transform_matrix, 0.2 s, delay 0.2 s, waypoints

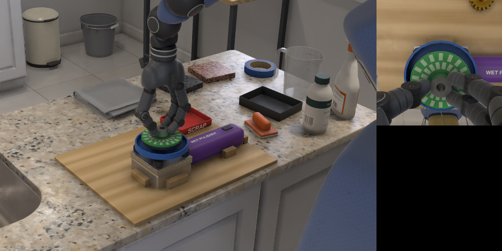R 663 19 1064, -1 1 -100, -8 -100 -1, 21, tips 0 -23 176, 15 21 177, -15 21 177. Base. Camera -369 880 1784, 65 -60 -47, -66 -75 4
matrix: 0.997 -0.083 -0.005 0.663 -0.083 -0.997 0.008 0.019 -0.006 -0.008 -1.000 1.064; gripper: 0.021; thumb: 0.000 -0.023 0.176; index: 0.015 0.021 0.177; middle: -0.015 0.021 0.177
base: 0.000 0.000 0.000

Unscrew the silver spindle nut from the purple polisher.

matrix: 0.725 0.688 -0.004 0.662 0.688 -0.725 0.007 0.019 0.002 -0.008 -1.000 1.064; gripper: 0.007; thumb: 0.000 -0.014 0.173; index: 0.015 0.015 0.176; middle: -0.015 0.017 0.176
